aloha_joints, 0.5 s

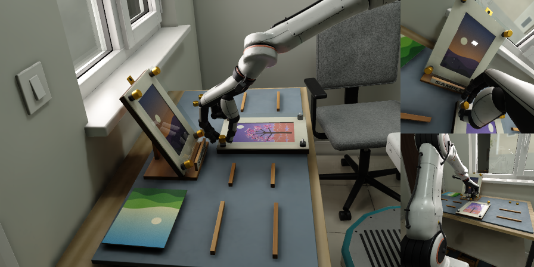R joints -10 20 93 -43 48 39, 726 68 68, -3 0 -100, 92 -40 -3, 26, tips 21 43 177, 34 90 178, 9 90 178, -14 57 94, -30 56 85. Torso joints 327. Base. Camera 647 1109 632, 12 -88 -47, -99 -8 -10
[-0.183, 0.350, 1.618, -0.745, 0.834, 0.689, 0.19, 0.021, 0.043, 0.177, 0.034, 0.090, 0.178, 0.009, 0.090, 0.178, -0.014, 0.057, 0.094, -0.030, 0.056, 0.085, 0.327, 0.000, 0.000, 0.000]

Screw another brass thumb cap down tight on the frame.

[-0.060, 0.318, 1.662, -0.125, 0.617, -0.211, 0.19, 0.021, 0.043, 0.177, 0.034, 0.090, 0.178, 0.009, 0.090, 0.178, -0.014, 0.058, 0.093, -0.030, 0.056, 0.085, 0.327, 0.000, 0.000, 0.000]
